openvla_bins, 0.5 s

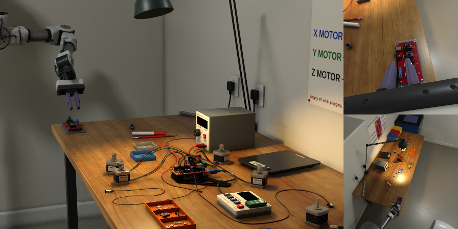R -400 -34 2321, 27 84 -47, -92 8 -39, 20. Base. Camera 548, 0 -98 -21

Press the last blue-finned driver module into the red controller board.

229 125 117 134 73 119 46 128 128 128
